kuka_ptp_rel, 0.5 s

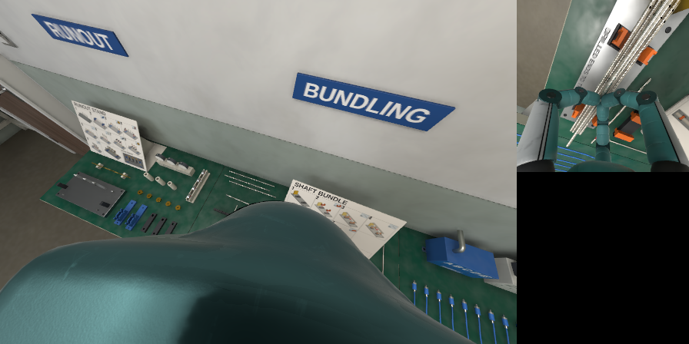R joints 85 6 89 -40 -100 -86, 37 -330 844, 0 0 -100, 100 -9 0, 2, tips 0 -13 137, 6 3 137, -7 4 136. Torso joints 787. Base. Camera 92 17 1664, 46 13 -88, 27 -96 0

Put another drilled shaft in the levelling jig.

PTP_REL {A1 -1.99, A2 0.28, A3 -0.46, A4 0.15, A5 -1.13, A6 1.67}
GRIP(0.0)
